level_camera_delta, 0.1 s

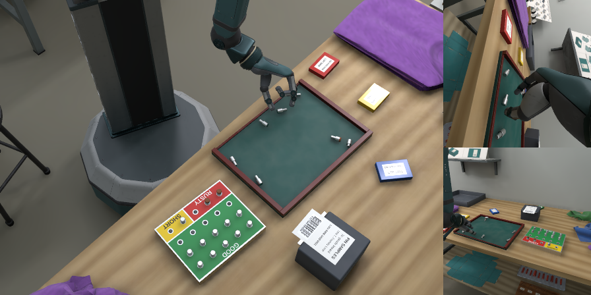R 145 1094 831, 17 79 -59, 98 -12 13, 23, tips 15 21 125, 15 73 126, 7 44 74. Camera 1133, -1 84 54, 100 1 0

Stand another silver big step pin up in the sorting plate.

R501504502484485509501t500500500m500500500
